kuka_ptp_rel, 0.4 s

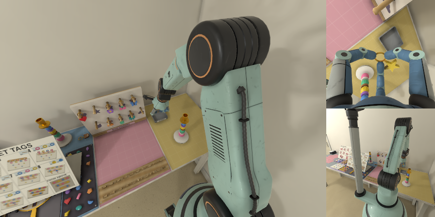R joints 4 23 113 18 20 43, 527 -11 987, 33 8 -94, 44 -90 8, 21, tips 0 -19 132, 16 9 132, -16 9 132. Torso joints 310. Base. Head -25 47. Camera 42 177 1562, 62 -29 -73, -42 -91 0

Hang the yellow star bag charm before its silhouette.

PTP_REL {A1 -12.23, A2 -3.23, A3 7.05, A4 8.85, A5 -17.94, A6 24.05}
GRIP(5.4)
